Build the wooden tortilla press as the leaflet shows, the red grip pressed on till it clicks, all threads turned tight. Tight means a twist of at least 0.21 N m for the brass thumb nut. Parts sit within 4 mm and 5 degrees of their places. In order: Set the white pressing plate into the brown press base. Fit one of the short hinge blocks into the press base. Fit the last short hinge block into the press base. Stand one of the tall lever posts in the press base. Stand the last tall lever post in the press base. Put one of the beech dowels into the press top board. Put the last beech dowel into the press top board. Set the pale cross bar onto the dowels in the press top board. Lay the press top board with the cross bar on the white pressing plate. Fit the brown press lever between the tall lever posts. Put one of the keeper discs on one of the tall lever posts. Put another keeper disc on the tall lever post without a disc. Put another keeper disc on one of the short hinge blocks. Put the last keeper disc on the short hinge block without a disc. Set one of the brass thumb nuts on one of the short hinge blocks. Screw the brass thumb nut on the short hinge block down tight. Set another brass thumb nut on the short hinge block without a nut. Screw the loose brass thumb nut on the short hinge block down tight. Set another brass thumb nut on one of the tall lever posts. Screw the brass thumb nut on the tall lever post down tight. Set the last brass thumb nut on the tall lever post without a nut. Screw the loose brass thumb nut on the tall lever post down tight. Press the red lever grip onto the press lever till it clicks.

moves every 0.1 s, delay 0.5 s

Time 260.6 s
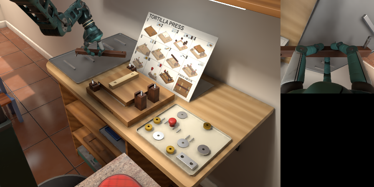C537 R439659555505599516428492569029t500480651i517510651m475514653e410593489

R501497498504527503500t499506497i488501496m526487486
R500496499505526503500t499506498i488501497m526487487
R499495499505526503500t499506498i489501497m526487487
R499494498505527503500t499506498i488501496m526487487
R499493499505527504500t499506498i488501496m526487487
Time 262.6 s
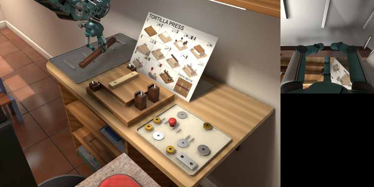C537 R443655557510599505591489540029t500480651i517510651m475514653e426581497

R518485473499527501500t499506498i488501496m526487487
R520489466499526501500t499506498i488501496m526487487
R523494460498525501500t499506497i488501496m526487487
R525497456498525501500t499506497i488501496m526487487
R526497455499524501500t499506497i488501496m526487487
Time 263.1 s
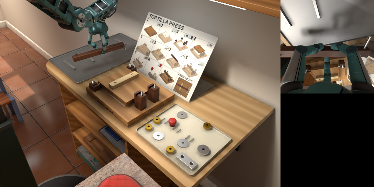C537 R449650547503600495599496488029t500480651i517510651m475514653e429591484

R526498453499524500500t499506497i488501496m526487486
R525498454499524500500t499506498i488501496m526487487
R525498455499523500500t499506498i488501496m526487487
R526497455499523500500t499506498i488501496m526487487
R526497455499523500500t499506497i488501496m526487487
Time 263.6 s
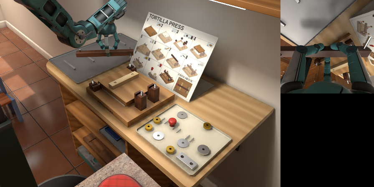C537 R460645531499600493586497449029t500480651i517510651m475514653e431598472

R526497455500523500500t499506497i488501496m526487487
R524497458500522499500t499506497i488501496m526487487
R522497462500520499500t499506497i488501496m526487487
R516498471500515499500t499506498i488501496m526487487
R510499481500510500500t499506498i488501496m526487487
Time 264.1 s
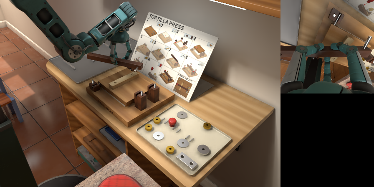C537 R474644507495600493557497418029t500480651i517510651m475514653e431604457

R504499490499505500500t499506498i488501496m526487487
R502499495499502500500t499506497i488501496m526487487
R500499497t499506497i488501496m526487487
Rt499506497i488501496m525487487
Rt499506497i488501496m526487487
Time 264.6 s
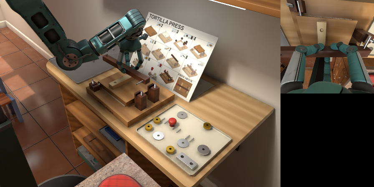C537 R486643488494600496524498403029t500480651i517510651m475514653e432605447

Rt499506497i488501496m526487487
Rt499506498i488501496m526487487
Rt499506498i488501496m526487487
Rt499506498i488501496m526487487
Rt499506497i488501496m526487487
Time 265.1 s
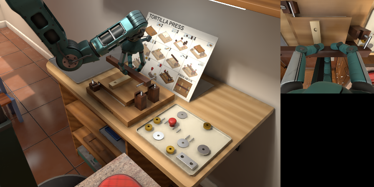C537 R488643485493600495519497402029t500480651i517510651m475514653e432605446

R498500498t499506497i488501496m526487487
Rt499506497i488501496m526487487
Rt499506497i488501496m526487487
Rt499506498i488501496m526487487
Rt499506498i488501496m526487487
Rt499506498i488501496m526487487
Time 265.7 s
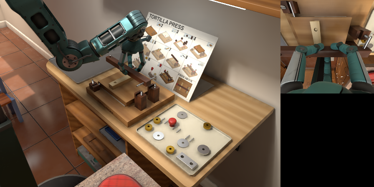C537 R487643485493600495519497402029t500480651i517510651m475514653e432605446

R498505499501501499500t499506497i488501496m526487487
R497513499502502498500t499506497i488501496m526487487
R497519498t499506497i488501496m526487487
R498519498t499506497i488501496m526487487
R498516499500500499500t499506497i488501496m526487487
R499512499t499506498i488501496m526487487
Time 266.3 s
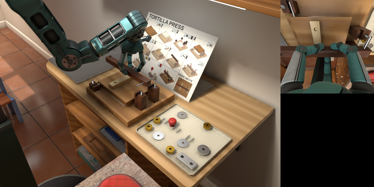C537 R487643485493600495519497402029t500480651i517510651m475514653e432605446

R499508499t499506498i488501496m526487487
Rt499506497i489501496m526487486
R499502498t499506497i489502497m526487487
R500502497t499506497i489502497m526487487
Rt500509496i488493494m523487490
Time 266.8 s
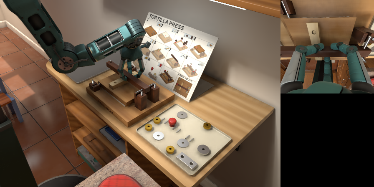C537 R487651485495600497517498402029t500480651i517510651m475514653e428607445

R501502496
hold
hold
R498500499
hold
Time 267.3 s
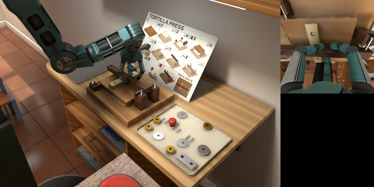C537 R487653485496600497517497402029t500480651i517510650m475515653e428607445

R498500500
hold
hold
hold
R498501499t500503499i494497498m512493496
